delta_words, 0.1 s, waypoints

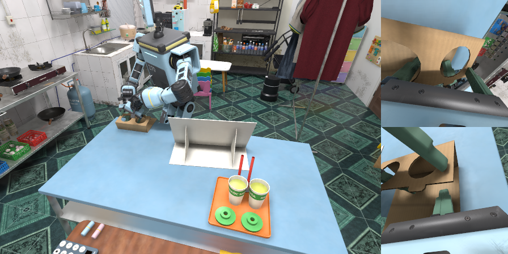R -432 769 1269, 8 64 -77, -99 15 2, 0. L -401 731 1236, -46 84 29, -86 -50 11, 105. Base. Camera 1627, 0 54 84, 100 0 0

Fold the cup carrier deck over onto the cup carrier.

R down 10 tipaway 1 open 1 L left 5 down 12 away 5 tipaway 3 ccw 1 tipleft 1 close 1 B500500500
